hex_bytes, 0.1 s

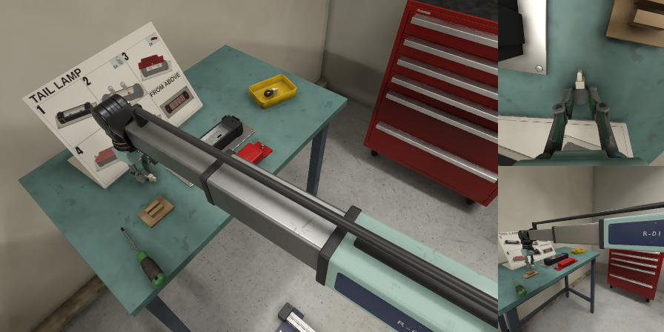R -349 715 562, 0 100 0, -49 0 -87, 23. Base. Camera 733, -5 78 62, 100 7 0

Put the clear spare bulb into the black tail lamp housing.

8008007E78008027D5D26800800800
